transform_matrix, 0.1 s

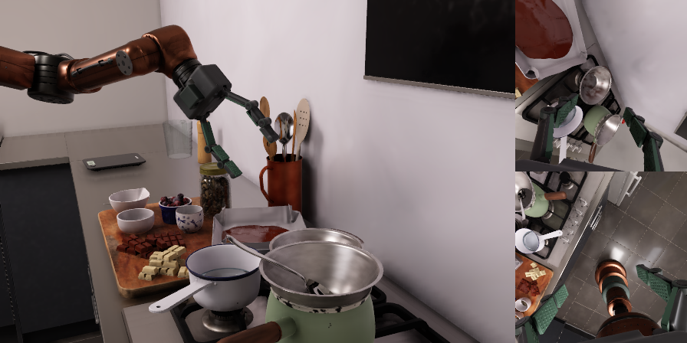R 510 24 1312, 0 0 -100, 0 -100 0, 138. L 674 519 1169, 68 -7 -73, 72 -8 69, 100. Camera 1047 -319 1388, -38 89 -27, 92 39 -2
right matrix: 1.000 0.001 -0.002 0.510 0.001 -1.000 0.000 0.024 -0.002 0.000 -1.000 1.312; gripper: 0.138
left matrix: 0.110 0.724 0.681 0.674 0.994 -0.081 -0.075 0.519 0.001 0.685 -0.728 1.169; gripper: 0.100

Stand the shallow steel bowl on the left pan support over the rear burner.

right matrix: 1.000 0.001 -0.001 0.510 0.001 -1.000 0.000 0.025 -0.001 0.000 -1.000 1.312
left matrix: 0.110 0.724 0.681 0.675 0.994 -0.081 -0.075 0.519 0.001 0.685 -0.728 1.169; gripper: 0.136
